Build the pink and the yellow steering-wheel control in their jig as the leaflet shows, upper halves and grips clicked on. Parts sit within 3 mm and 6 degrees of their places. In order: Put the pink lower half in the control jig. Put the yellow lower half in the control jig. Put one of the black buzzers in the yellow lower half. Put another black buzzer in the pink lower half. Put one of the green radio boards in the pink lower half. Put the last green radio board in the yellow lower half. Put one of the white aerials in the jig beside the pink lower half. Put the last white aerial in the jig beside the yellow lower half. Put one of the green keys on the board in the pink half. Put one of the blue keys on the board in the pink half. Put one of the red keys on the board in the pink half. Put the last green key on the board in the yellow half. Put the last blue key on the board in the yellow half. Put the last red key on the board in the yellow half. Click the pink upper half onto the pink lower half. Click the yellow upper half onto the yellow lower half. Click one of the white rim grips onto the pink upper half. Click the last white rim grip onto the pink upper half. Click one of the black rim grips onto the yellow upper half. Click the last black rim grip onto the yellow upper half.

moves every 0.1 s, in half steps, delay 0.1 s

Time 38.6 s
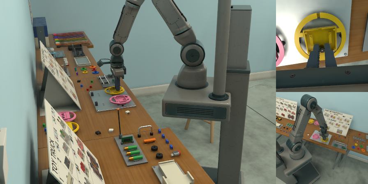C522 R470664672496599513473487595011e514529655

R501502497489500496500
R500502500482500495500
R501504502482500495500
R498502501486500498500
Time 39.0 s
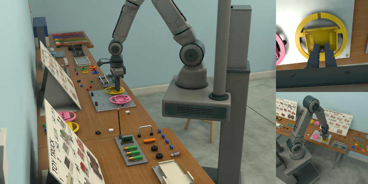C522 R470664672499600505473495596011e514529661

hold
R500500500497500499500
hold
R501500502
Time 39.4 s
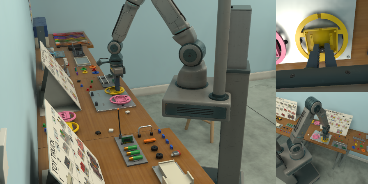C522 R470664672500600500473500596011e514530666

hold
R500500500500500500510
R500500500500500500507
hold
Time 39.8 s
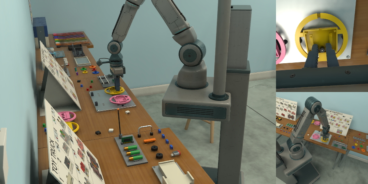C522 R470664672500600500473500596021e514530666

hold
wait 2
R500492500
R500482500
R499468498
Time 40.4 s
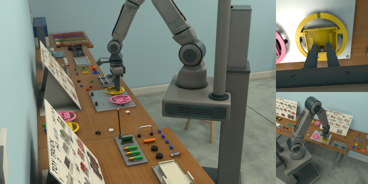C522 R470663672500600500473500596018e514530666

R495462494500500500504
R487468477499498503500
R476482458
R461494436498498505500
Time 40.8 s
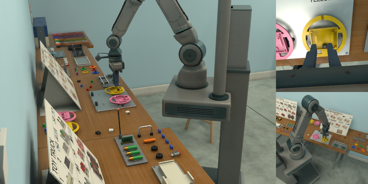C522 R468657669499600500472500596022e519527664

R449498420497498508500
R444500409497496508500
R444500405497496508500
R443500403497496508500
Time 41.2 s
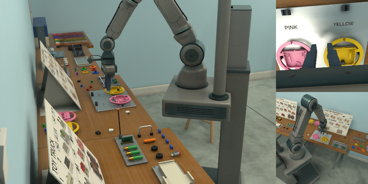C522 R457656653494600498470500595022e515528658

R444500405496498511500
R442498406496498511500
R442498406495496509500
R441500404497496508500
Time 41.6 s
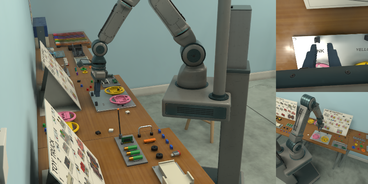C522 R445656633488599496468500595022e509531649

R442500406497496508500
R442500406496496511500
R442498406496496511500
R444500405495496509500
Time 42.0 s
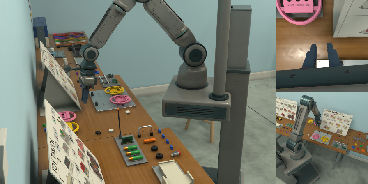C522 R433656613482598493465500594022e503537640

R443500403495498509500
R442500406495498509500
R442498406496496511500
R442498406496496511500
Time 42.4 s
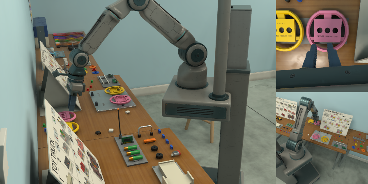C522 R420656593476597490463500593022e497544629

R442500406495496509500
R443510412497498508500
R447520421497498508500
R458522440
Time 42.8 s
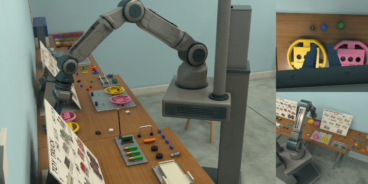C522 R408657574471595488461500592022e491555619

R471518463497498504500
R486510484
R496504495
hold
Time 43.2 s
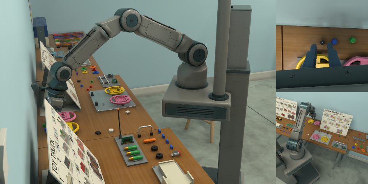C522 R403661567469594486460500592022e488563613

hold
R498506501
R495514503
R491528500
R488534497
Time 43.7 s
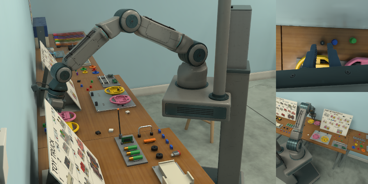C522 R402662567469594486460500592022e487564613

R489532494
R492522497
R497510499
hold
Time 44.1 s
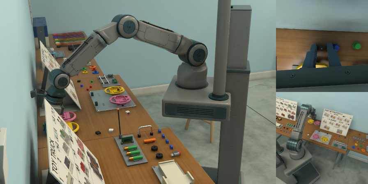C522 R400668566469594486460500592022e485570612

hold
R500500500500500500486
hold
hold
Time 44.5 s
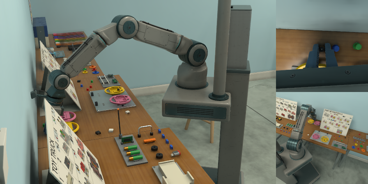C522 R400669566469594486460500592011e485570612

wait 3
R504490503500500500490
R509478505
R517460512
R526450523
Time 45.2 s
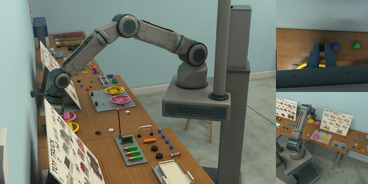C522 R401667566469594486460500592011e485568612

R538450544500502500500
R549460566
R553478584500504500500
R555492593500504500500
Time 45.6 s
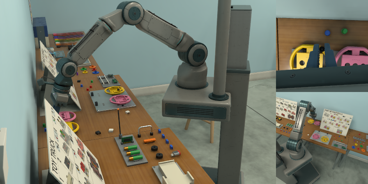C522 R408657575468594486461500592011e492555618

R557498597502504499500
R557498597502504499500
R555500598502506499500
R555500598
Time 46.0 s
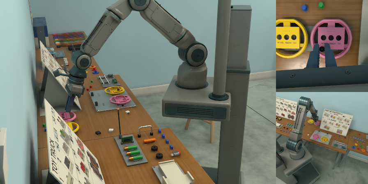C522 R420656595468594488464500593011e499542629

R557500597499504498500
R558500599499504498500
R555500598500504500500
R555500598500504500500
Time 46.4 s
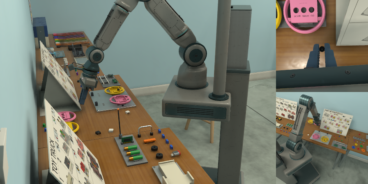C522 R432656615468594488467500594011e505535640

R557500597500506500500
R557500597
R553500594502504499500
R548500588502504499500
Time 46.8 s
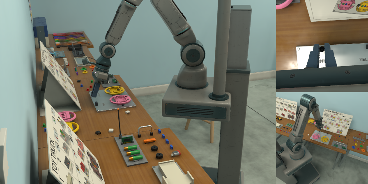C522 R444656635467594489470500595011e513529653

R536508567500504500500
R522518547
R504532522
R492542506
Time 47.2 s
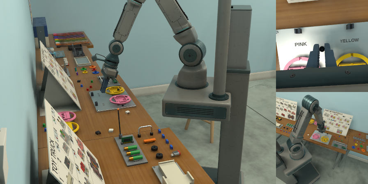C522 R452658650467594490472500596011e517528663

R488538497
R492524497
R495510498
hold
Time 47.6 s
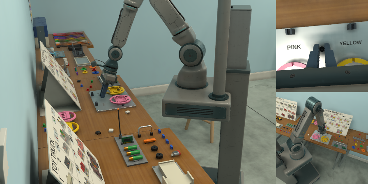C522 R451665650467594490472500596011e510532663

hold
hold
hold
R501504502
R501506502
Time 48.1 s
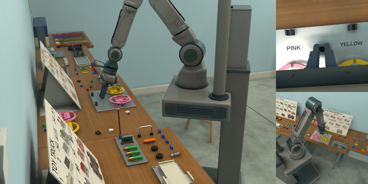C522 R450666650467594490472500596011e509533663

R500508500
R500506500
R500504500
R500500500
